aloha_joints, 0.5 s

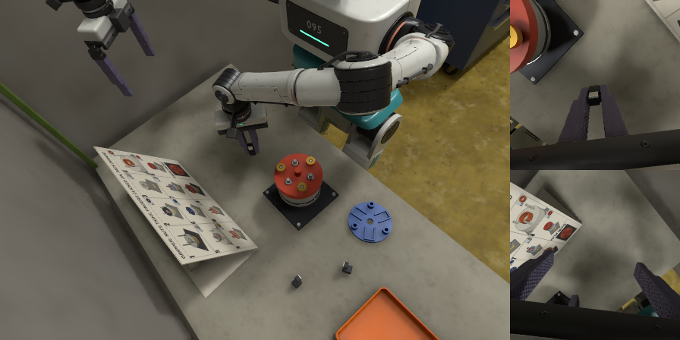R joints 127 22 -105 50 -63 111 -97, 541 -225 362, 0 0 -100, -82 -58 0, 128. L joints 118 9 -116 95 -61 70 125, 421 10 111, -2 1 -100, 79 -61 -2, 18. Torso joints 368. Base. Camera 654 481 866, -22 -47 -86, -74 65 -16
[2.059, 0.166, -2.033, 1.651, -1.071, 1.214, 2.190, 0.14, 2.214, 0.387, -1.840, 0.872, -1.101, 1.941, -1.693, 1.00, 0.368, 0.000, 0.000, 0.000]

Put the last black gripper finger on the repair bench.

[1.866, -0.075, -2.067, 1.370, -1.138, 1.149, 2.130, 0.00, 2.214, 0.388, -1.840, 0.873, -1.099, 1.941, -1.691, 1.00, 0.368, 0.000, 0.000, 0.000]
